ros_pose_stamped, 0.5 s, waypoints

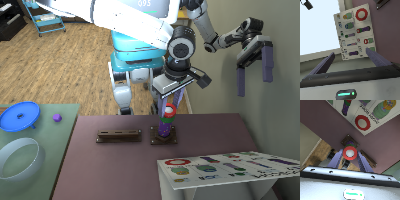R 480 15 942, 0 0 -100, 38 -92 0, 57. L 505 307 1020, 84 -38 -39, -38 11 -92, 128. Base. Camera 786 -145 1386, -62 18 -76, 24 97 3
right_pose: {position: {x: 0.4802, y: 0.0150, z: 0.9423}, orientation: {x: -0.981, y: -0.194, z: 0.002, w: 0.002}}
right_gripper: {position: 0.0567}
left_pose: {position: {x: 0.5050, y: 0.3068, z: 1.0200}, orientation: {x: -0.471, y: 0.688, z: -0.473, w: 0.285}}
left_gripper: {position: 0.1280}
base: {forward: 0.0000, left: 0.0000, turn_left: 0.000}

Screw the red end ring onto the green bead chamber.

right_pose: {position: {x: 0.4803, y: 0.0154, z: 0.9422}, orientation: {x: -0.950, y: 0.311, z: 0.001, w: 0.002}}
right_gripper: {position: 0.0469}
left_pose: {position: {x: 0.5050, y: 0.3068, z: 1.0199}, orientation: {x: -0.471, y: 0.688, z: -0.473, w: 0.285}}
